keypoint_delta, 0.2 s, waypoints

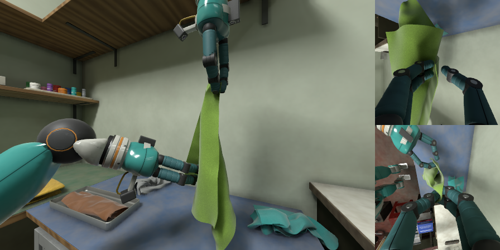R 56 -79 263, 8 98 16, 43 -17 89, 0, tips 0 -3 146, 12 5 148, -12 2 146. L 8 105 309, 86 34 39, -41 -1 91, 14, tips 0 16 146, 12 -15 147, -12 -15 147. Base. Head 26 0. Camera 1116, 0 0 100, 100 0 0

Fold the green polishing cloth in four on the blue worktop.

R500500500t500522486i500480489m500484492 L500500500502500496498500504t500500500i500500500m500500500 B500500500
